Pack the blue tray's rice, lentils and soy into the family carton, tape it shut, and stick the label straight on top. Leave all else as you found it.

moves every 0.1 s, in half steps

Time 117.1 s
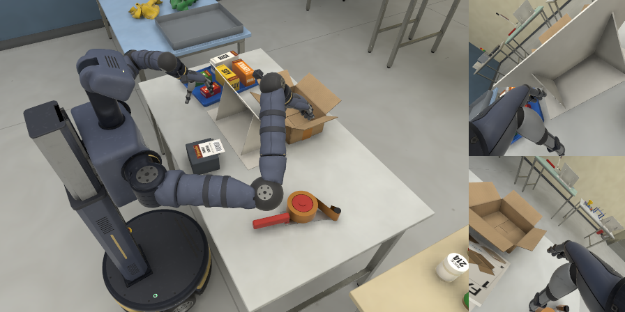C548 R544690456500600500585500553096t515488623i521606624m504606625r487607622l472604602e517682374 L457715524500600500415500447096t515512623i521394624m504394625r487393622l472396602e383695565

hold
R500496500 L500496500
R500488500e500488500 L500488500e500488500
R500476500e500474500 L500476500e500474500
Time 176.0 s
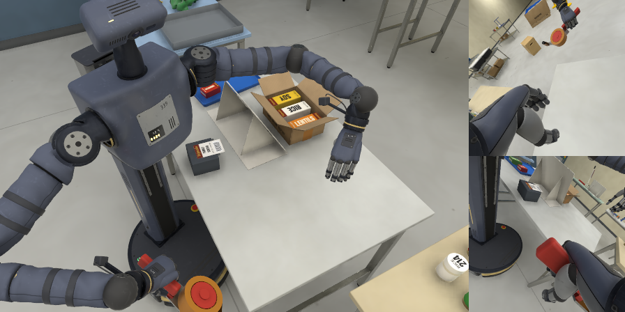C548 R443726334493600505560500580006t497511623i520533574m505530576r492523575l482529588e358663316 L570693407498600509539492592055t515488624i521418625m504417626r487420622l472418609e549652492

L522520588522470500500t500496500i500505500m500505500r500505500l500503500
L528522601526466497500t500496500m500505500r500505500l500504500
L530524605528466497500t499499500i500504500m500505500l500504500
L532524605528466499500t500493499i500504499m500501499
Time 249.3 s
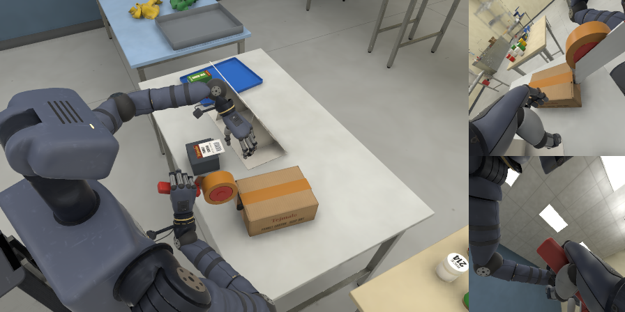C548 R449690404477475594524405481000t494520621i520535575m505531575r492522572l482524577e509716307 L497710442500600500429500570072t515497624i521410626m504410625r487409622l473409609e404666448

R520488506500500494500
R512492504
hold
Rt496505499
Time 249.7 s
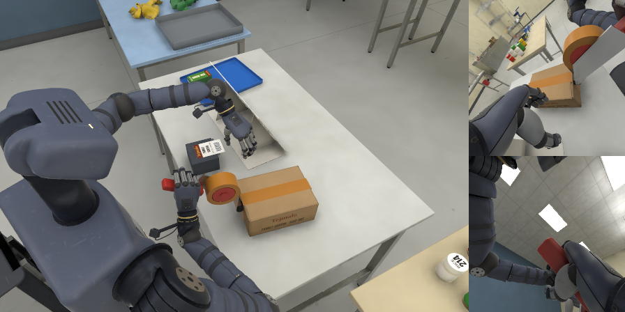C548 R451688404477475594525405481000t496520621i520536576m505531575r493522572l482524577e511715307 L497710442500600500428500570072t515497624i521410626m504410625r487409622l473409609e404666448

R502498500
hold
R498508500502500490500
R496518498502500486500
R498522500
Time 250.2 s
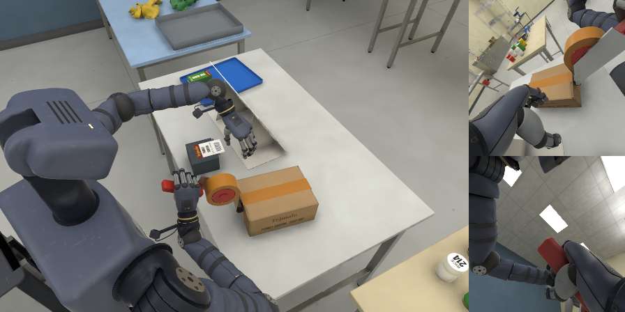C548 R450690404477475594523405481000t495519621i520536576m505531575r493522572l482524577e510715307 L497710442500600500428500570072t515497624i521410626m504410625r487409622l473409609e404666448

R502524500
R502524500
R502524502
R502522502
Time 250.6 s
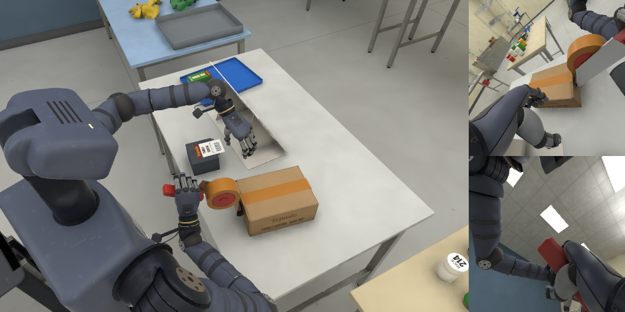C548 R451695404477475594522404481000t495519622i520536576m505531575r493522572l482524577e509716307 L497710442500600500429500570072t515497624i521410626m504410625r487409622l473409609e404666448

R502522500
R502514500
hold
hold
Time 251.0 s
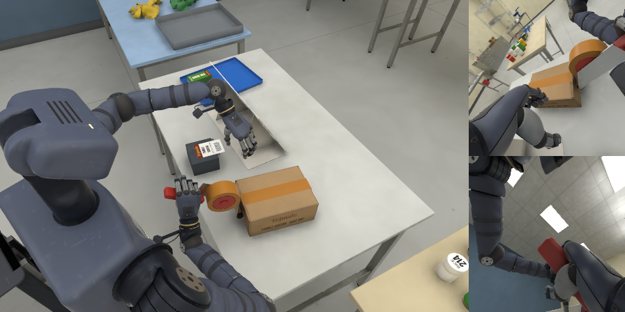C548 R451699404477475594522404481000t495519622i520536576m505531575r493522572l482524577e509716307 L497710442500600500429500570072t515497624i521410626m504410625r487409622l473409609e404666448

R502496500502498486500
R502492500504498482500
R502484502504500484500
R502476502
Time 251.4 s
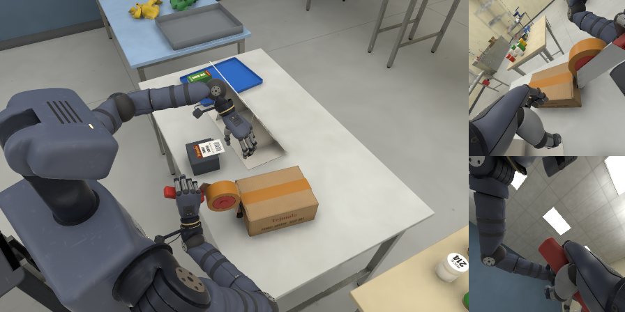C548 R450697404475475594518404479000t496519622i520536576m505531575r493522572l482524577e510715308 L497710442500600500428500570072t515497624i521410626m504410625r487409622l473409609e404666448

R504470500
R504472500
R502472500
R502476500
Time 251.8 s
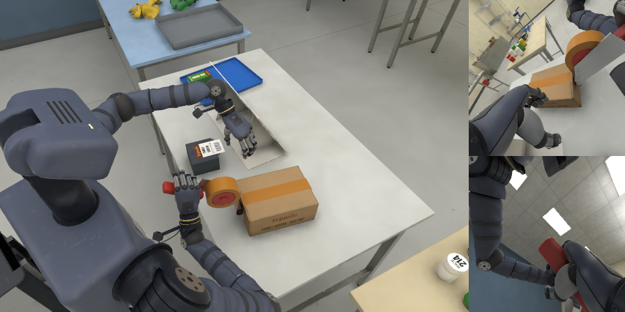C548 R450691404475475594518404479000t496519622i520536576m505531575r493522572l482524577e512714308 L497710442500600500428500570072t515497624i521410626m504410625r487409622l473409609e404666448

R504492502
R504510502
R504520500
R504520500
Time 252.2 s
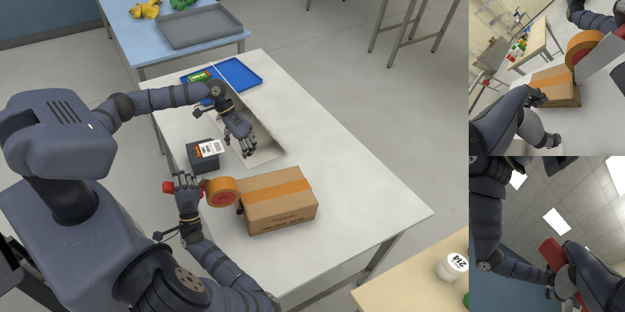C548 R451692404476475594518404479000t496519622i520536576m505531575r493522572l482524577e512714308 L496710442500600500428500570072t515497624i521410626m504410625r487409622l473409609e404666448

R504520502
R502520502
R502520502
R504518500
